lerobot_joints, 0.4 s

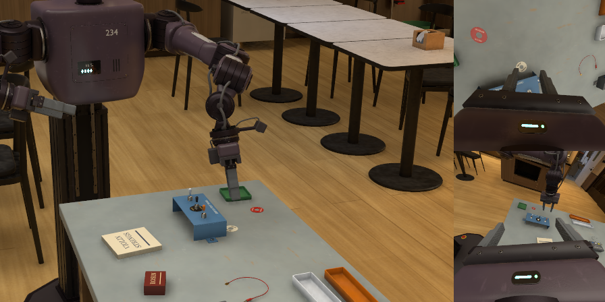R joints 79 81 -71 105 -43 54 -140, 489 -209 1097, 13 93 -34, 94 0 34, 110. L joints 81 14 -67 48 -84 -32 5, 688 132 911, 30 4 -95, 89 -37 27, 44. Torso joints 679. Camera 2121 -649 1606, -83 44 -34, 46 89 2
{"right_j1.pos": 78.9, "right_j2.pos": 81.4, "right_j3.pos": -71.0, "right_j4.pos": 105.2, "right_j5.pos": -42.8, "right_j6.pos": 53.6, "right_j7.pos": -140.1, "right_grip.pos": 100, "left_j1.pos": 81.1, "left_j2.pos": 14.4, "left_j3.pos": -66.8, "left_j4.pos": 47.8, "left_j5.pos": -84.0, "left_j6.pos": -31.5, "left_j7.pos": 5.1, "left_grip.pos": 40, "t1.pos": 678.7}

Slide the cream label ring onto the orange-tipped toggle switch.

{"right_j1.pos": 78.9, "right_j2.pos": 81.5, "right_j3.pos": -71.0, "right_j4.pos": 105.2, "right_j5.pos": -42.8, "right_j6.pos": 53.6, "right_j7.pos": -140.1, "right_grip.pos": 100, "left_j1.pos": 84.7, "left_j2.pos": 2.2, "left_j3.pos": -68.0, "left_j4.pos": 20.5, "left_j5.pos": -82.9, "left_j6.pos": -26.9, "left_j7.pos": 1.2, "left_grip.pos": 40, "t1.pos": 679.0}
